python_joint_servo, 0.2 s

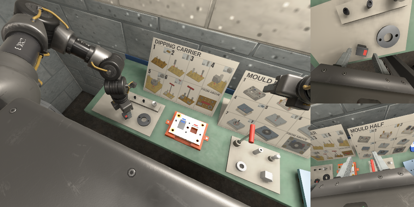R joints 122 28 -117 136 -69 -22 11, 510 -200 364, 57 3 -82, 6 -100 0, 60. L joints 82 46 -125 117 -54 -23 -52, 382 318 65, 1 -1 -100, -46 -89 0, 62. Torso joints 910. Base. Head 25 58. Camera 113 29 731, 48 22 -85, 42 -91 0
right.servo_j([2.134, 0.489, -2.048, 2.370, -1.206, -0.389, 0.196])
right.gripper.move(0.060)
left.servo_j([1.438, 0.800, -2.181, 2.042, -0.945, -0.395, -0.907])
left.gripper.move(0.062)
torso.move(0.910)
base.move(0.000, 0.000, 0.000)
head.move(0.432, 1.017)

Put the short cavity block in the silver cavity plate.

head.move(0.430, 1.017)
